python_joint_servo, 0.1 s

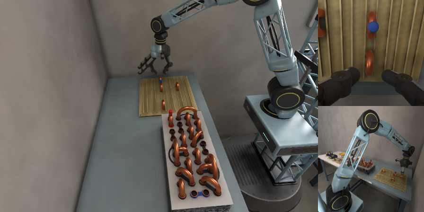R joints 19 24 -14 97 9 58 -37, 647 -322 92, 6 1 -100, 100 1 6, 33, tips 0 -29 176, 30 122 159, 0 27 178, -30 125 157. Torso joints 287. Base. Camera 684 685 694, -1 -75 -66, -100 6 -5
arm.servo_j([0.334, 0.411, -0.239, 1.692, 0.158, 1.007, -0.647])
arm.gripper.move(0.033)
arm.move_thumb(0.000, -0.029, 0.176)
arm.move_index(0.030, 0.122, 0.159)
arm.move_middle(0.000, 0.027, 0.178)
arm.move_ring(-0.030, 0.125, 0.157)
torso.move(0.287)
base.move(0.000, 0.000, 0.000)

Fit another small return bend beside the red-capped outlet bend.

arm.servo_j([0.341, 0.429, -0.238, 1.705, 0.164, 0.967, -0.652])
arm.move_index(0.030, 0.125, 0.156)
